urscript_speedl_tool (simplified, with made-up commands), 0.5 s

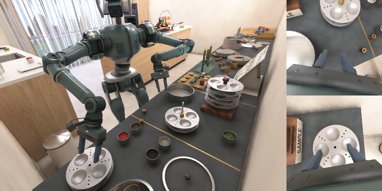R -253 483 357, -24 88 -41, -87 0 50, 76. L 98 467 820, 14 88 -45, -95 -1 -31, 42. Base. Camera 1350, -4 52 85, 100 7 0

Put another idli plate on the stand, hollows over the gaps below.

right: speedl(in_tool([0.001, 0.001, 0.068, 0.00, 0.00, 0.00]), a=5)
right: rq_move(79)
left: speedl(in_tool([0.000, 0.000, 0.000, 0.00, 0.00, 0.00]), a=5)
left: rq_move(158)
set_base([0.000, 0.000, 0.000])
